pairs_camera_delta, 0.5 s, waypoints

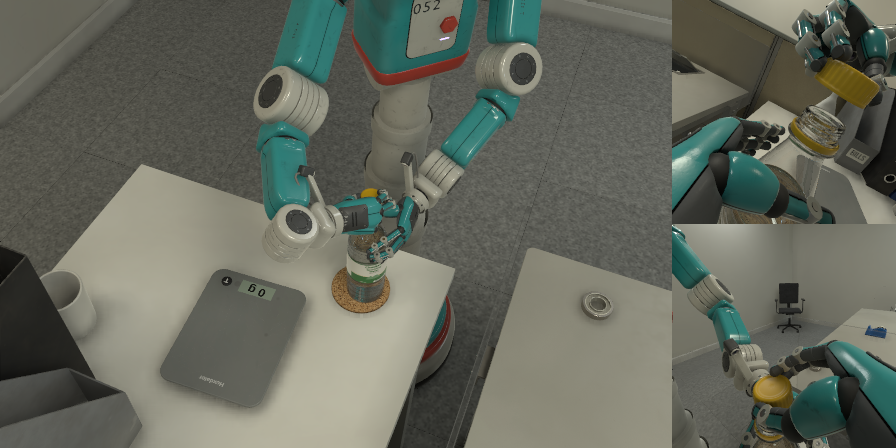R 49 -38 1000, 22 -29 93, 97 0 -23, 24, tips 10 13 82, 16 44 83, 4 48 82, -7 28 37, -15 27 34. L 44 13 1055, -96 28 -1, -23 -75 62, 63, tips 10 8 81, 14 -69 82, 3 -70 83, -8 -70 80, -19 -69 68. Camera 1732, 0 -64 -77

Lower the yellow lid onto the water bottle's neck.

R: rotation rx=+0.0 ry=+0.1 rz=+0.1 grip=-15 thumb thumb_x=+1 thumb_y=+18 thumb_z=-5 index index_x=-1 index_y=-5 index_z=-1 middle middle_x=-1 middle_y=-12 middle_z=-4 ring ring_x=+0 ring_y=+0 ring_z=+0 little little_x=+0 little_y=-1 little_z=+0 | L: position x=+0 y=-3 z=+0 thumb thumb_x=+0 thumb_y=+0 thumb_z=+0
